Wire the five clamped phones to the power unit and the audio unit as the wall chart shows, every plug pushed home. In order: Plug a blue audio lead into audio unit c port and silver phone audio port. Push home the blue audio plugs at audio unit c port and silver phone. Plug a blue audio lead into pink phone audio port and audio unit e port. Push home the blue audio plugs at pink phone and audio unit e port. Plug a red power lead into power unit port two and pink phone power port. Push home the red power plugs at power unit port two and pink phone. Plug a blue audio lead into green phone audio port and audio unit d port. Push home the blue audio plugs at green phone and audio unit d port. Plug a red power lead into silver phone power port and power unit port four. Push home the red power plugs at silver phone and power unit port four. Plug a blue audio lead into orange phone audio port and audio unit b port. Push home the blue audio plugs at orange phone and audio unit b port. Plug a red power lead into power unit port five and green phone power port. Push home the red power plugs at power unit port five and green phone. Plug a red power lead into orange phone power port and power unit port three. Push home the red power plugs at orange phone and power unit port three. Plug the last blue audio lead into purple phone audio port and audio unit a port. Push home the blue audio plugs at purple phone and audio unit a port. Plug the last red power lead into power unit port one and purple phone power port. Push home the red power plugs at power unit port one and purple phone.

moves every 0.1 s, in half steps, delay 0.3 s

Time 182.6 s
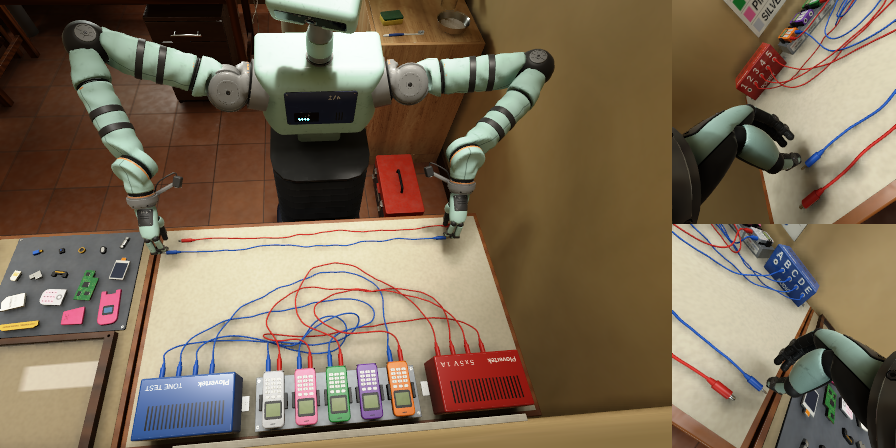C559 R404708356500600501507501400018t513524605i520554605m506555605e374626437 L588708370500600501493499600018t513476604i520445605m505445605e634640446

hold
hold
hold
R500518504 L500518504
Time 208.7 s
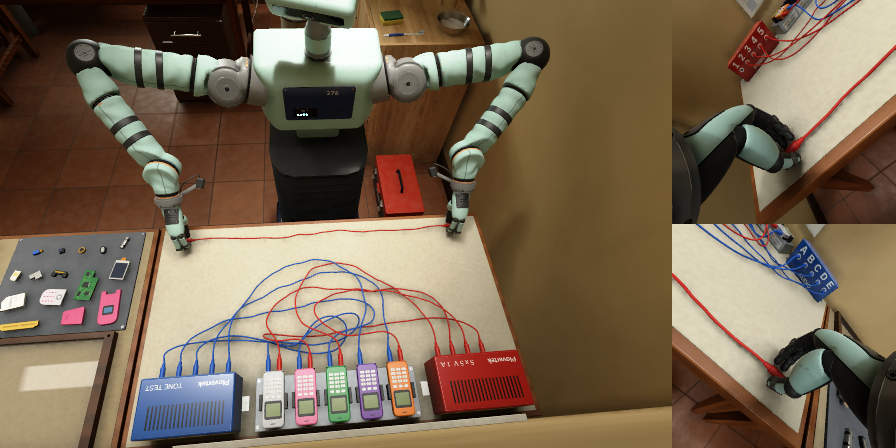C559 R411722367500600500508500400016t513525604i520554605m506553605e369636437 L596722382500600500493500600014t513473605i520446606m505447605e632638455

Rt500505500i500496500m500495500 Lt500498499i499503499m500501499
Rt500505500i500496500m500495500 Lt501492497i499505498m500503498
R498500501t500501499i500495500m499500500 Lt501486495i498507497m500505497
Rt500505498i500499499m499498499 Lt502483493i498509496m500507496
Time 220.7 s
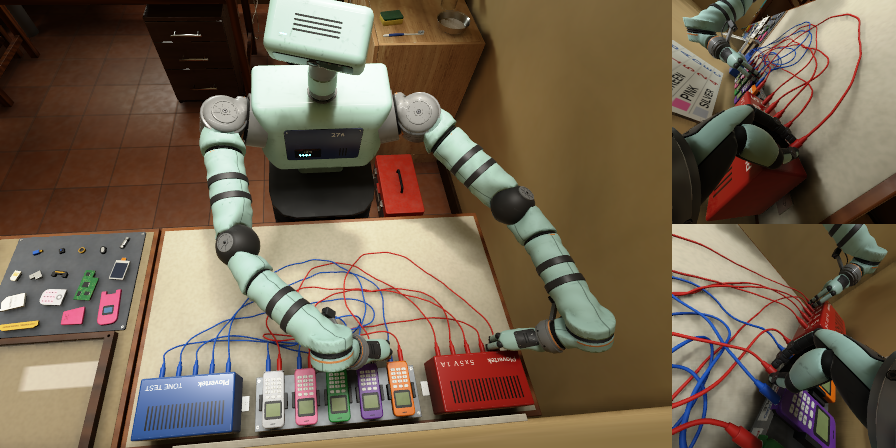C559 R533712290500600500600500507004t514530605i520547605m504546605e459672337 L606712295500600500599500510005t515469604i520452606m506451605e612669364

R497498503497500499500t500499500i500502500m500502500 L497496503t500501500i500498500m500498500
R497496508487500499500t499498499i500502499m500502499 L498496510488500498500t500502499i500498499m500497499
R497496512478500499500t499498500i500503500m500503500 L497496514478500499500t500502500i500497500m500497500
R494498518471500497500t499496500i500505500m500505500 L497498519471502497500t500503500i500496500
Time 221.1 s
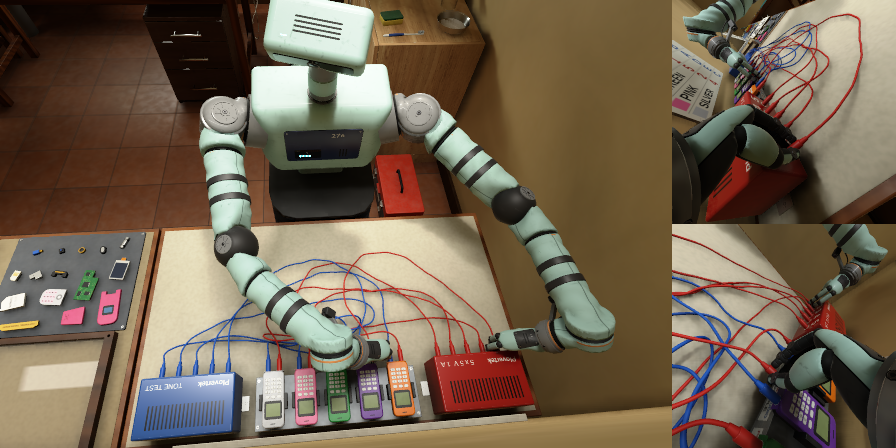C559 R533712290500600500600500507007t514528605i520548605m504548606e458673337 L606712295500600500599500510008t515471605i521450606m506450605e613669365

R495498519466500497500t499497500m501504500 L496498521466502497500t499503500i500496500m500498500
R495500519464500496500m501503500 L495498519464502498500
R494502518464500496500 L496498517464502498500t498501500i500499500
R495500515466498497500m501501500 L496500517464502498500t499501500m499500500
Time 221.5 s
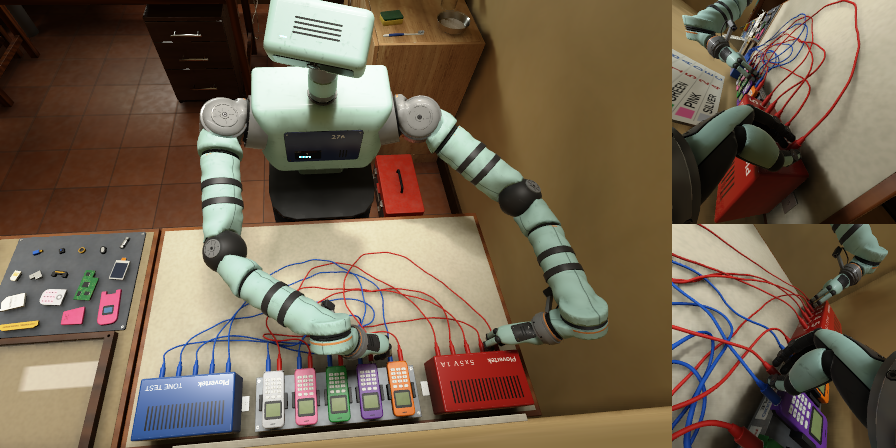C559 R532712291501598481600500507013t513526605i520552605m504552605e448677337 L606712297502598483600500509014t515473604i520447606m506447605e623673378

R496500517466498497500 L497500519464502498500t499501500
R496502517464500498500 L497500519464502498500e518520558
R495502515464500498500 L496500517464502498500
R495500515471500497500 L495500515469500498500
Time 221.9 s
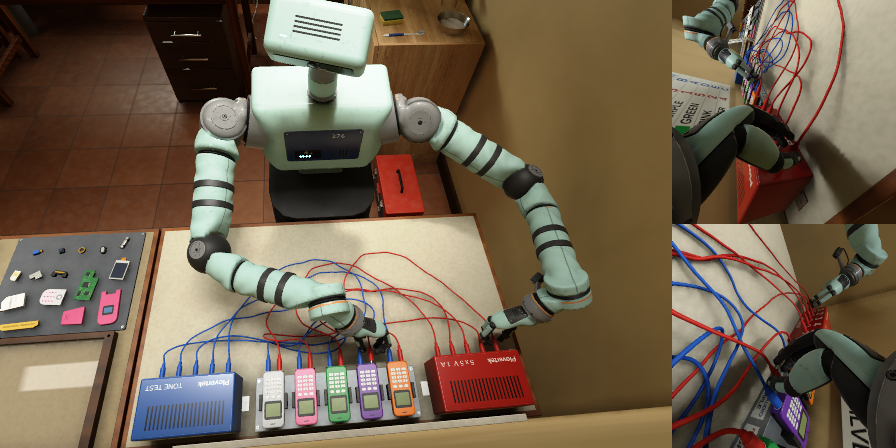C559 R532712294503589455600500507017t513525605i520554605m505554605e440682339 L605712299503590456600500508017t513475604i520445606m506446605e630678392

R497500512477500497500 L497498512475500498500
R497498508486500497500 L499498507
L499498503496500500500
R498498501
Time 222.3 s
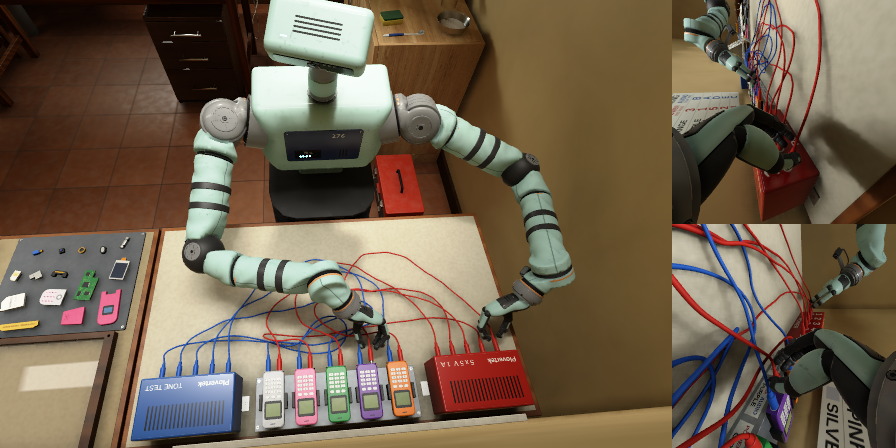C559 R531712296505576435600500507017t513524605i520554605m505554605e436688341 L605712302505576435600500507017t513476604i520445606m505446605e632682403

hold
Rt500501500
hold
R499498503
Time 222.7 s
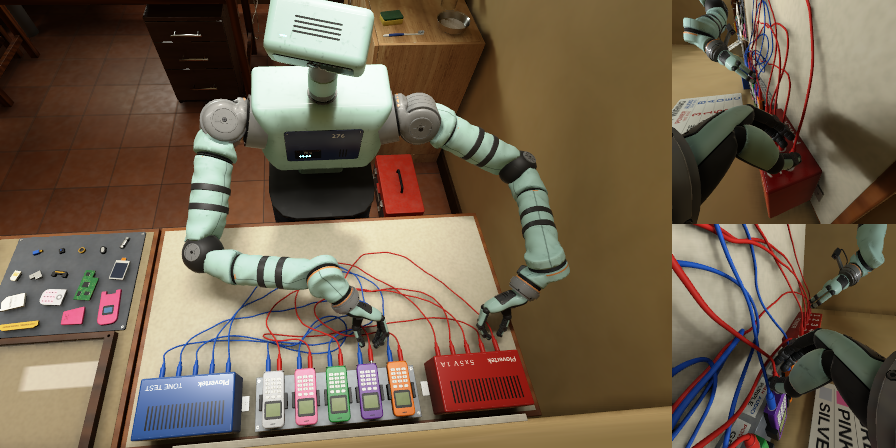C559 R531712297505573432600499507017t513525605i520554605m505554605e436689342 L605712302505573432600500507017t513476604i520445606m505446605e632683404

hold
Rt500499500
hold
L497496503
hold
R499498503t500505500i500496500m500495500 L499500503t500496500i500507499m500504500
R498502501499500503500 L499504503
R498504501t500505500m500495500 L496504502m500505500
Rt500505500i500496500m500495500 L496502502t500496500i499505500m500505500
Rt500505500i500496501m500495500 Lm500505500
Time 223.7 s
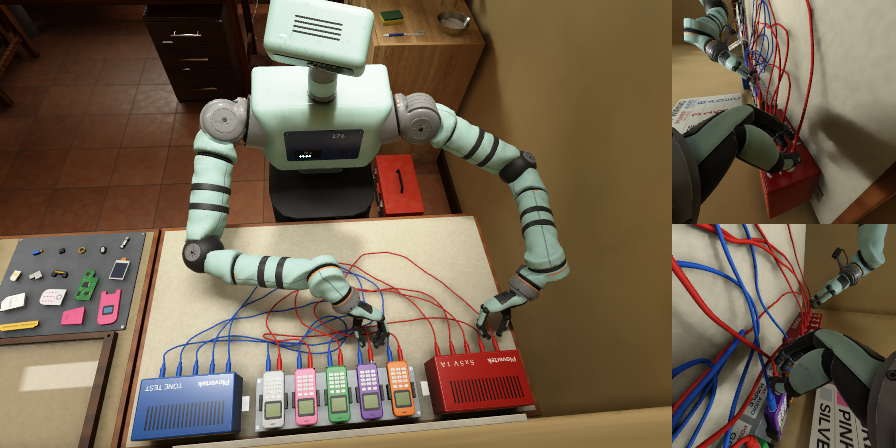C559 R532713297505573432600500507013t513526605i520552605m505552605e437689342 L605713302505573432600500507013t513474604i521449605m505448605e632683404

Rt500505500i500496500m500495500 Lt499496500i500504500m500505500
Rt500501500i499494500m500499500 Lt499496500i500505500m500505500
Ri500494499m500500499 Lt499501500i500505500m500500499
Rt500500499i500494499 Li500505499m500499499
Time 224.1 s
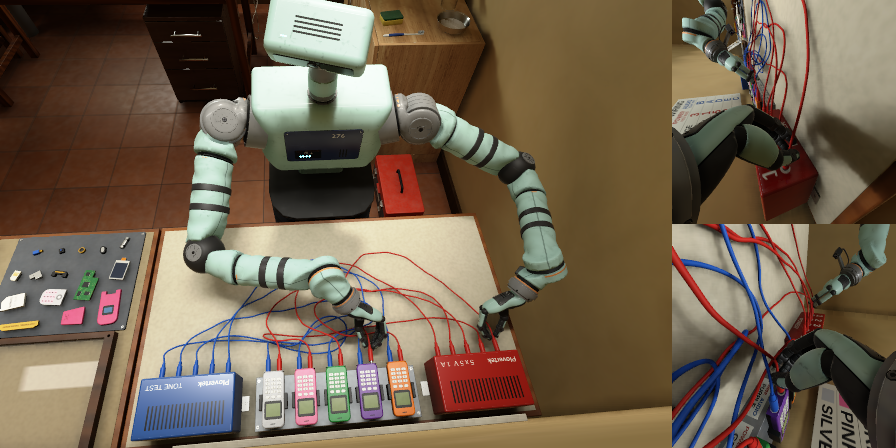C559 R532714297505573432600501507003t513531605i521548606m506547606e437689342 L605714302505573432600500507003t513470604i520454605m505453605e632684404

Ri500495498 Lt500495499i499502499m500503499
Rt500506498i499499499m500497499 L498494501t501488497i498504498m500507498
R497496497t501512497i498497499m499495498 L499494498t501483494i498506497m499509496
R496494495t501517494i497495498m499493497 L500494494t501483493i498507497m499509495
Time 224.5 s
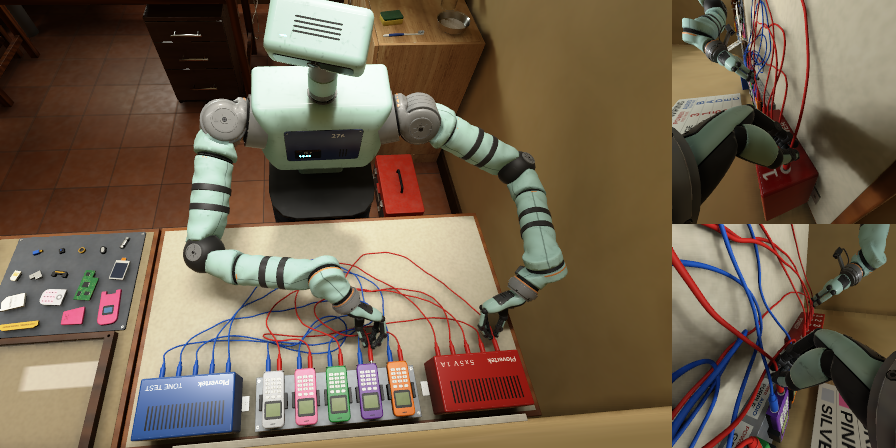C559 R532714297505573432600501507001t513531605i521542605m506547605e437689342 L605714303505573432600500507001t513471605i520459605m505454605e632684404

R497494493t501516494 L499494492
R498498490t501517493i498493497m499491496 L499494492
R496500491
hold
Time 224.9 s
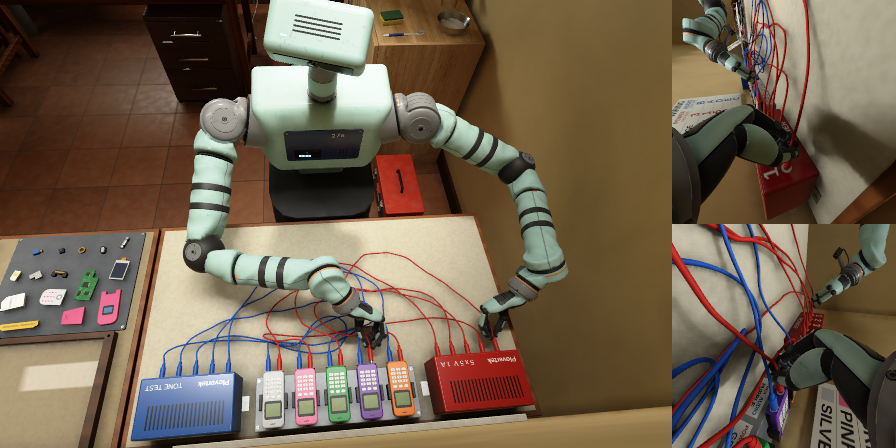C559 R532713297505573432600501508000t513533604i520542605m505547606e437688341 L605713302505573432600500507000t514467604i520460605m505454606e632684403

L500500494500500500500
hold
hold
R493500488 L502496490
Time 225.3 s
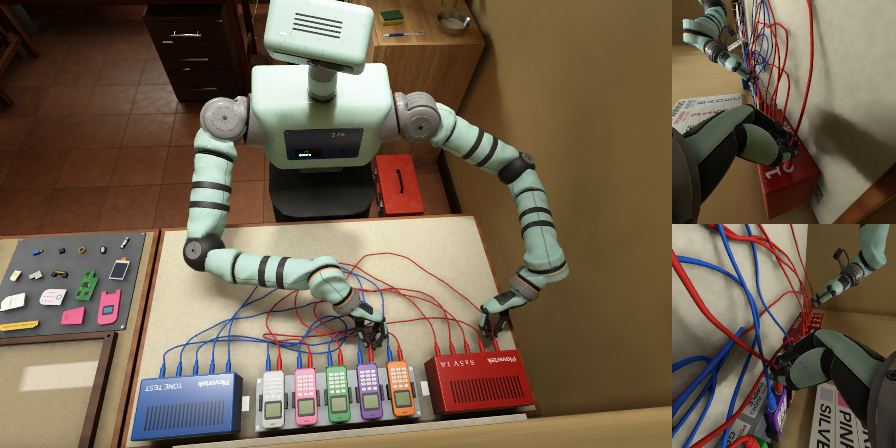C559 R532713296505573432600500508000t514534604i520541605m504547606e437688341 L605713302505573432600500507000t514467604i520460605m506454606e631684403

R491502484 L505496487
R491502480 L504496483
R492504475 L502498480
R494506475 L504502479
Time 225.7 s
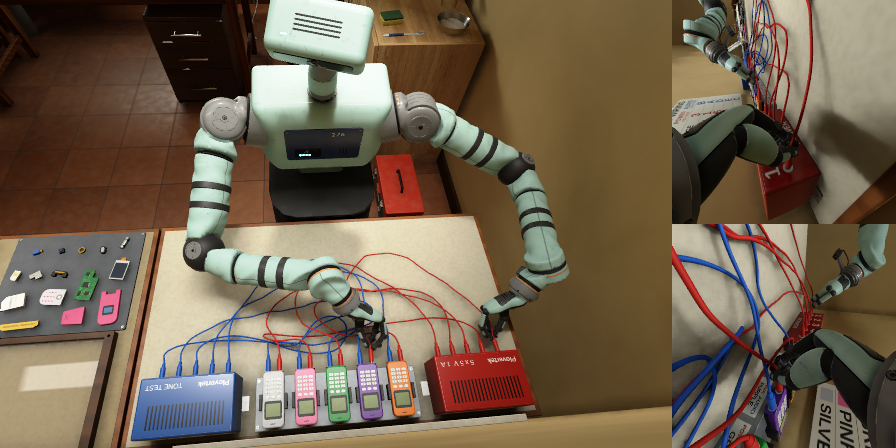C559 R531713296505573432600500508000t514534604i520541605m504548606e437688341 L605713302505573432600500507000t514467604i520460605m506453606e631684402

R494506475 L504506479
R495504478 L502504480
R494502481 L503502481
L501500487
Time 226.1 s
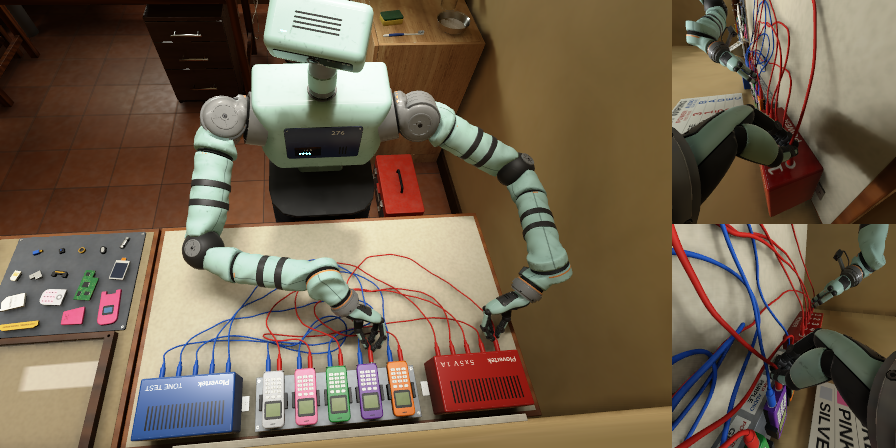C559 R531713295505573432600500508000t514535604i520541605m504549606e437688341 L606712301504573432600500506000t515465603i520460605m506452606e631684400

R497502482 L498500486
hold
R495504483 L501500487
hold
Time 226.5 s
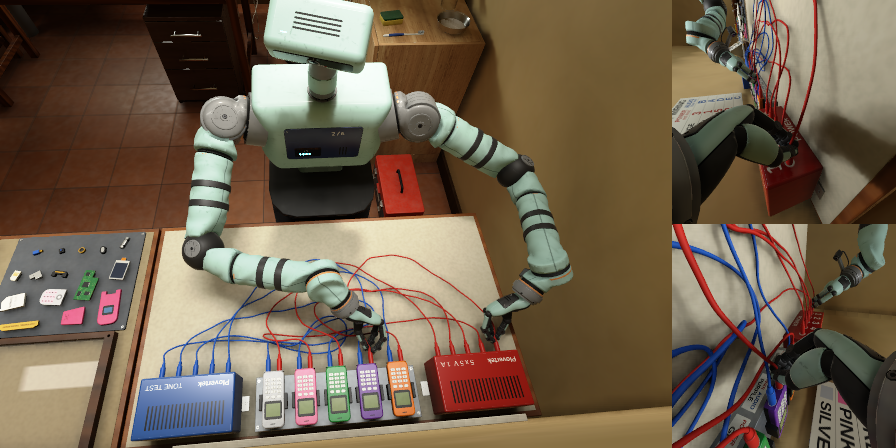C559 R531713295505573432600500508000t514535604i520541605m505549606e437688341 L606712300504573432600500506000t515465603i520460605m506452606e631684400

hold
R495502489t500513495i498495498m500491496 L501500491t499488496i498504498m498510496
R496500495t500504498i499502499m500497497 L498500496t499497499i500497500m499504498
R498498501t499493500i500510500m501504498 L498498501t498507501i501488502m500496499
R498496505t499489500i501513501m501506499 L497496503t498511501i500487501m500493499
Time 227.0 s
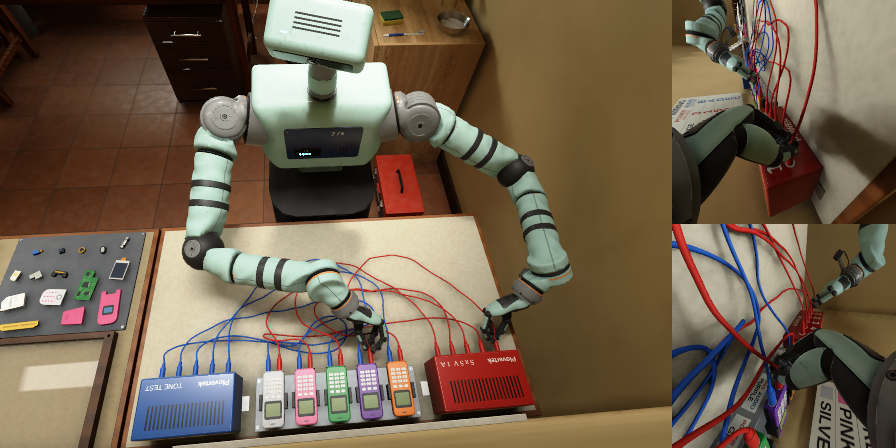C559 R531713295505573432600500508000t514535604i520541605m504549606e437688341 L606712300504573432600500506000t515465603i520460605m506452606e631684400

Rt499488501i501513501m501506500 L496494506t498511501i500487500m500493500
R499492507502500499500t499493501 L497492508502500499500t499506500i499494499
R496480510509500501500i500502500m500501501 L498478510509500501500i500498500m500499500
R496466510518500501500t500496501 L498464512518500501500
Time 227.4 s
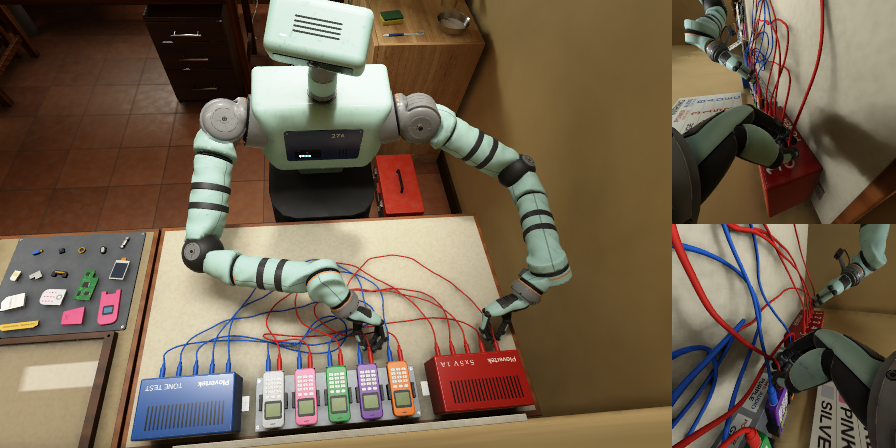C559 R531713294505573432600501507011t513529604i520551605m505553605e436688341 L605713300505573432600500507011t513472604i520449606m505448605e631683402

R496456510527500502500t500498500m500499500 L496456510527500502500
R497454512534500503500t500501500 L496454510534500503500
R498462512536500502500t500501500 L498462512535500505500
R498472512536500502500 L498472512534500503500
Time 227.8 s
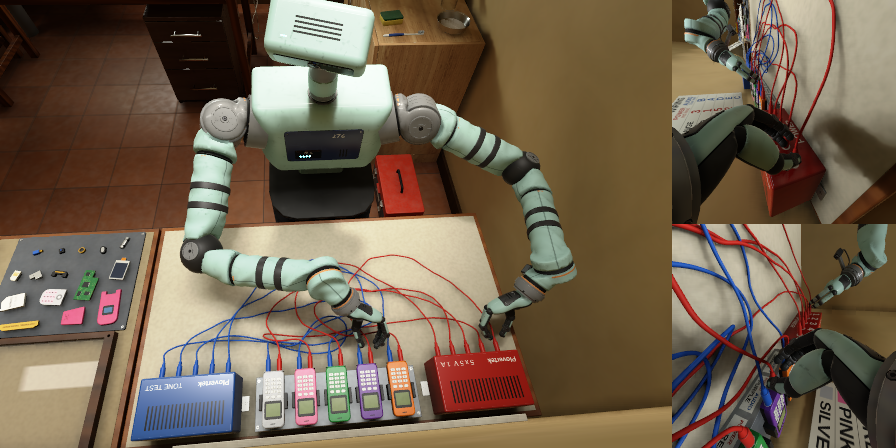C559 R531708297504579439600500507020t513523605i520555605m506555606e437682339 L605708302504580440600500507018t513476604i520445605m505445605e633676399

R498478512534500503500 L498478512536500502500
R498482512534500503500 L496482510536500502500
R497484514536500502500 L495484513536500502500
R496480521536500502500 L496478521533500501500
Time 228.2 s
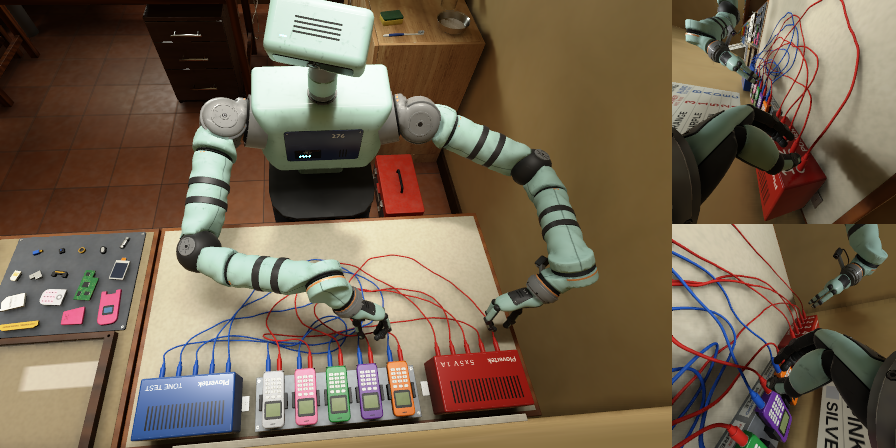C559 R531702300502593463600500507019t513524605i520555605m506554605e440673336 L605701305502593463600500507018t513476604i520445606m505445605e631668391

R495466539531500502500 L495466539531500502500
R493454555527500502500 L494454557527500502500
R492456558518500501500 L494456557518500501500
R494466548 L494464548
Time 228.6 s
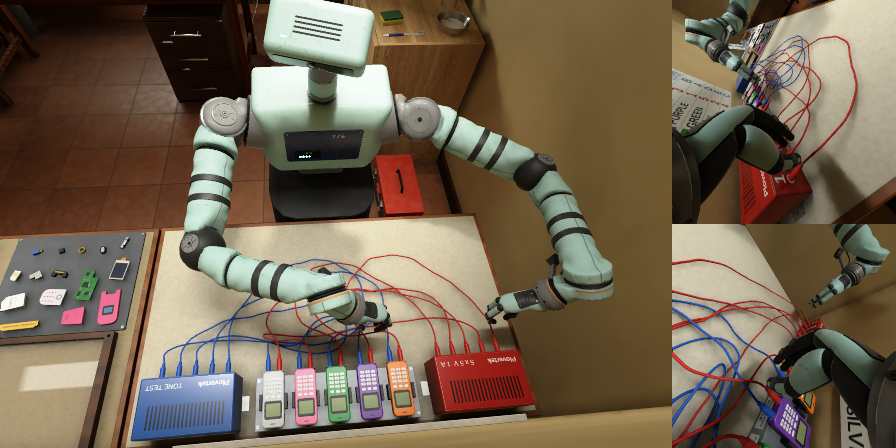C559 R530698304500599489600500508019t513524605i520555605m506554605e442668335 L605698310500599489600500507018t513476604i520445606m505445605e629663386

R496480528 L495480528
hold
R497498499502500499500
hold
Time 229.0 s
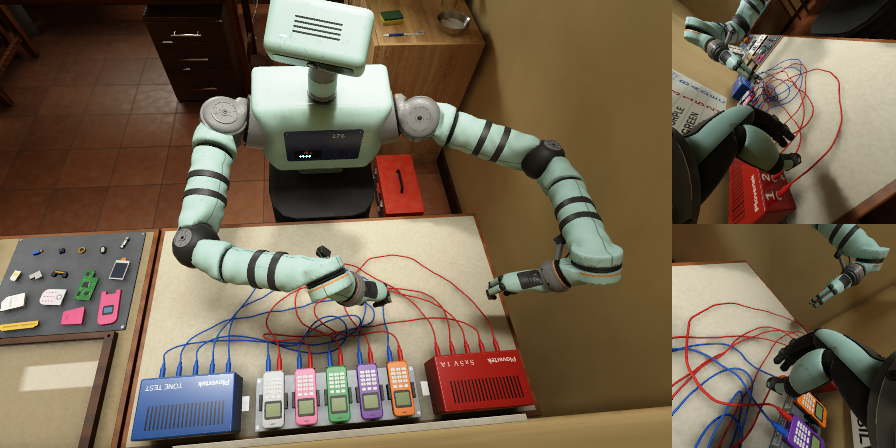C559 R530690315500600499600500508019t513524605i520555605m506554605e440664334 L604690321500600499600500507018t513476604i520445606m505445605e632657392

R493498503500502500500t500498500i500502500m500503500 L497496503t500503500i500497500m500497500
R466498506500510500500t500492500i500508500m500508500 L495496509500492500500t500508500i500491500m500492500
R434498508500518500500t500487500i500513500m500514500 L489498511500482500500t500514500i500486500m500486500
R413498509500524500500t500484500i500515500m500516500 L485500515500476500500t500516500i500485500m500485500
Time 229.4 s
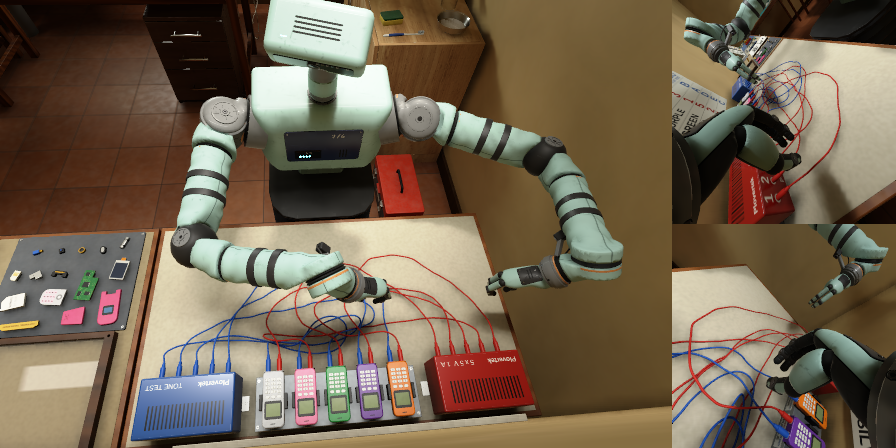C559 R529690315500600500600500507019t513524605i520555605m506554605e439664335 L604690321500600500600500507018t513476604i520445606m505445605e632657391

R404500508500526500500 L485500517500474500500m500489500
R402502509500526500500 L487500516500472500500
R402502509501528502500 L487502514500472500500
R402502509503528501500 L487502516500472500500
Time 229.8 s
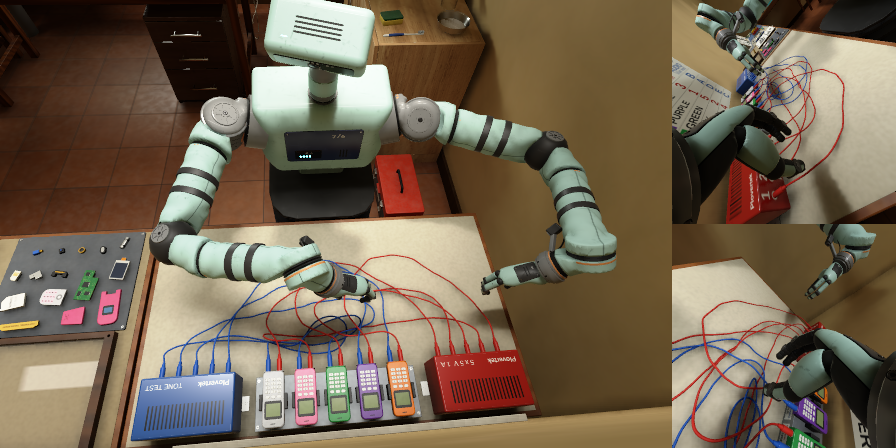C559 R515690317500600499600500492047t513510605i520569606m506570605e421664338 L602690323500600500598500522047t512491604i520430606m505430605e634655398

R402502509502528499500 L487500516500472500500
R400502510500528500500 L485500517500472500500
R401502507501528502500 L485500517498472501500
R401502507501528502500 L485500517498472501500
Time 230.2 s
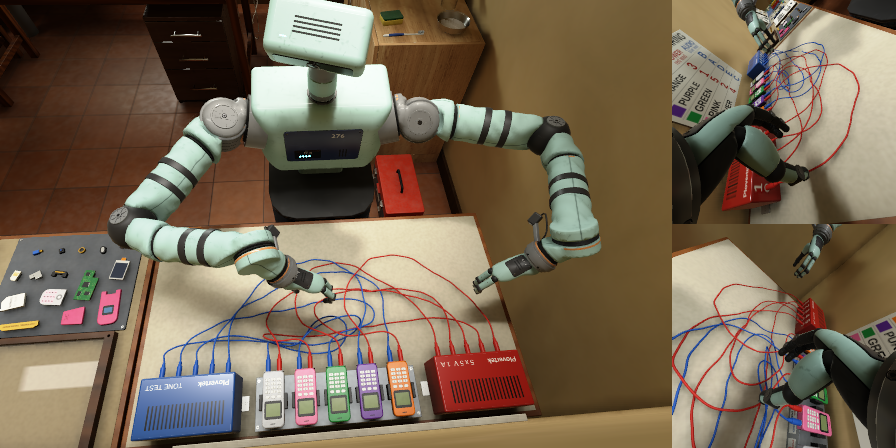C559 R493691318500600500596500472055t513506605i520572605m506573605e400663349 L599691326500600500591500542055t512495604i520427606m506427605e636650406

R402502509501528502500 L487502516501472502500
R404502508501528502500 L487502516501472502500
R404502508500528500500 L487502516500472500500
R404500508500526500500 L487500516500474500500
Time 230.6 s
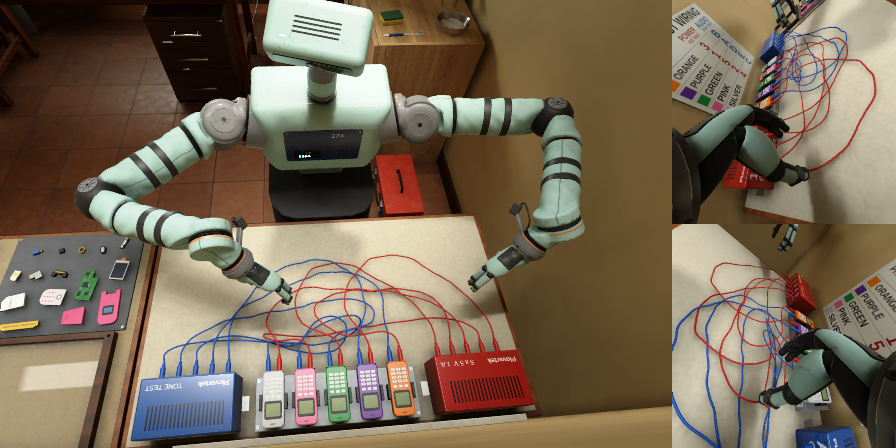C559 R471692320500600499587500451055t513506605i520572605m506573605e383657365 L596692329500600500579500561055t512495604i520427606m506427605e636643413

R402500509503526501500 L487500516500474500500
R402502509503528501500 L487502516500472500500
R406502509500528500500 L489502515500472500500
R416500507498524501500 L491500515500476500500
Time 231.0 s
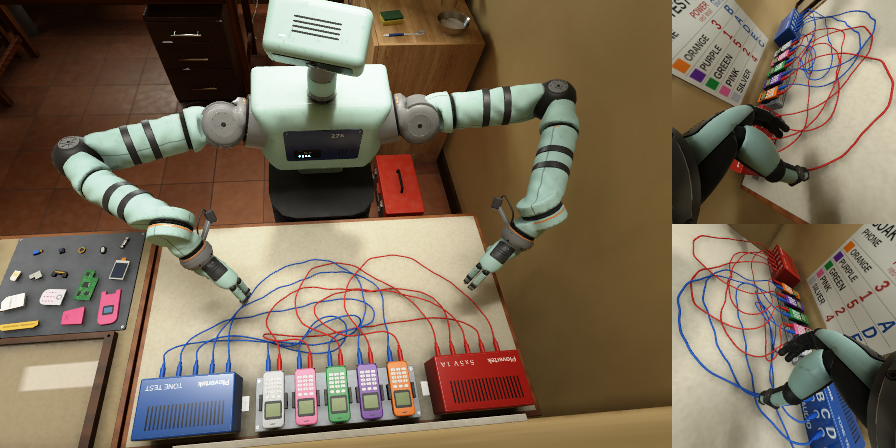C559 R450693322500600500575500434055t513506605i520572605m506573605e374646385 L594693333500600500564500577055t512495604i520427606m506427605e634635417

R429500506501520502500 L492500512500482500500
R458500505501512502500 L496500506500490500500
hold
R499498503
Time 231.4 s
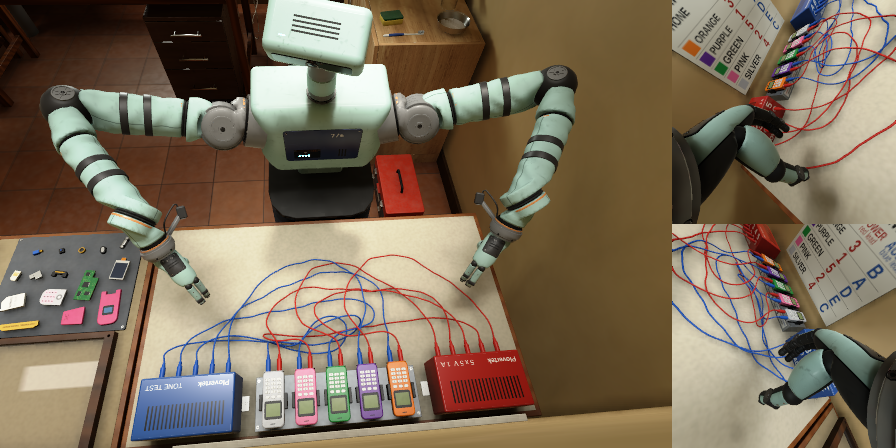C559 R430694323500600500561500421055t513506605i520572605m506573605e374630400 L591694336500600500548500588055t512495604i520427606m506427605e632630420

hold
hold
hold
hold
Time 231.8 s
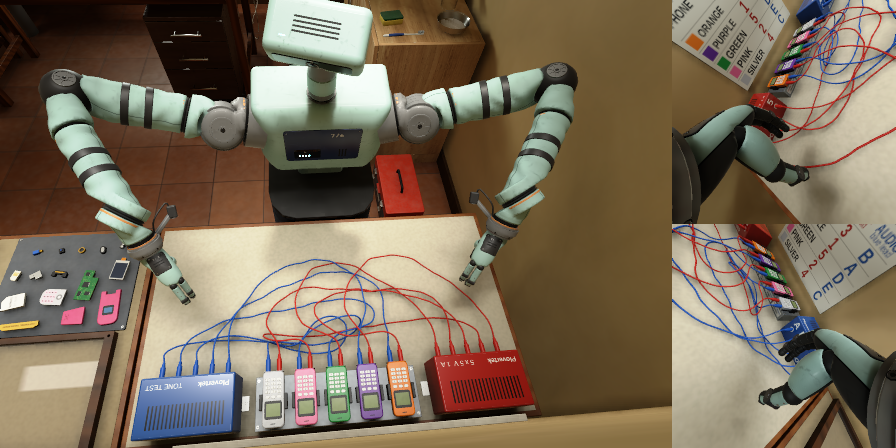C559 R427694323500600500558500419055t513506605i520572605m506573605e375629401 L591694336500600500545500589055t512495604i520427606m506427605e632630420

R501498502 L502498504
R503498501 L503498503
hold
hold
hold
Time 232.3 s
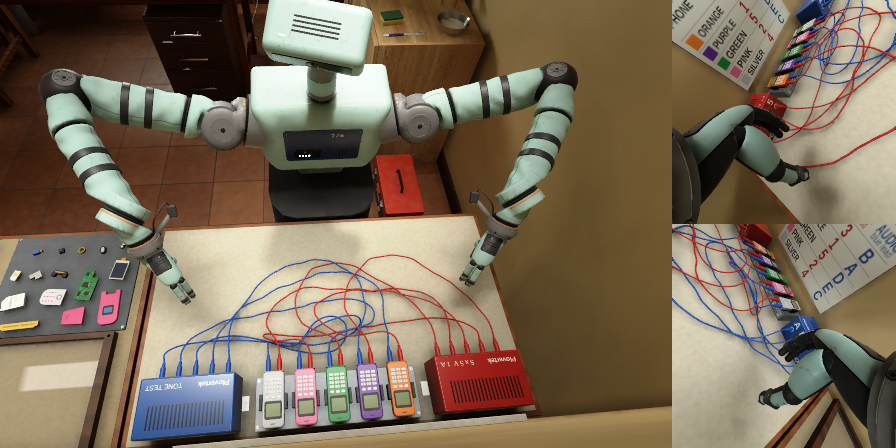C559 R427694324499600500558500419055t513506605i520572605m506573605e375629401 L591694336500600500545500589055t512495604i520427606m506427605e632630420

hold
hold
hold
hold
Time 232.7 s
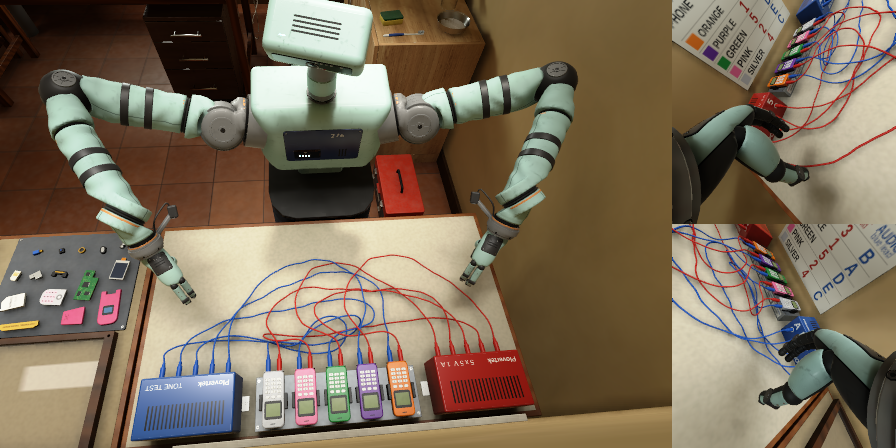C559 R427694324499600500558500419055t513506605i520572605m506573605e375629401 L591694336500600500545500589055t512495604i520427606m506427605e632630420

hold
hold
hold
hold
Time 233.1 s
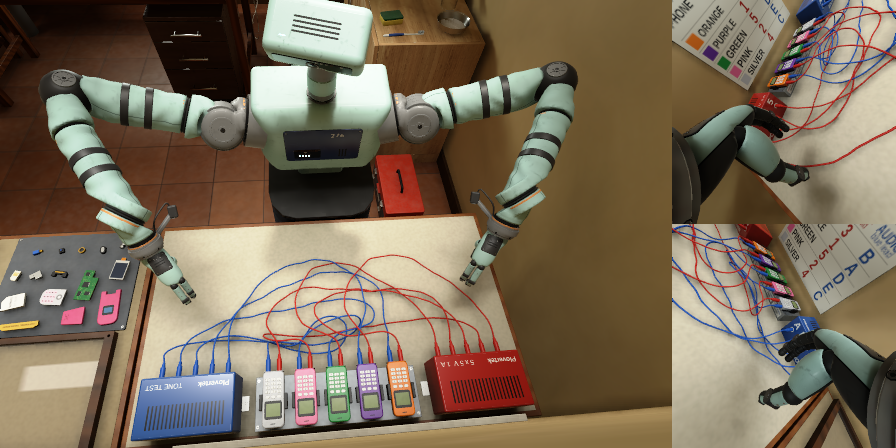C559 R427694324499600500558500419055t513506605i520572605m506573605e375629401 L591694336500600500545500589055t512495604i520427606m506427605e632630420

done
